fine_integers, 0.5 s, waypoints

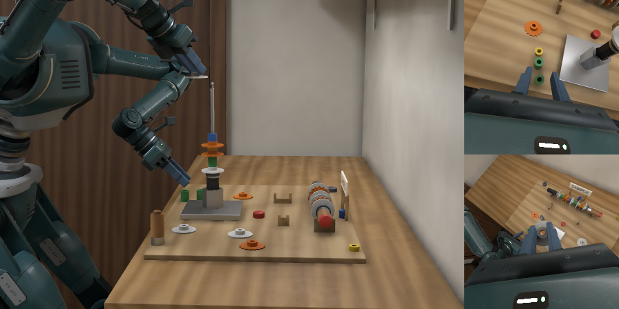R 414 -23 364, 50 50 -71, 71 -70 0, 21. L 363 125 70, 70 5 -71, 7 -100 -1, 37. Base. Camera 608 -1625 453, -7 98 -18, 100 7 0
41427,-2324,36430,-24515,-10293,-10171,2069,36301,12512,6966,-28744,-918,-11757,3740,0,0,0

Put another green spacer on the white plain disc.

44290,434,36229,-24511,-10288,-10174,30,36243,12490,4421,-28745,-919,-11758,3741,-4,-5,0
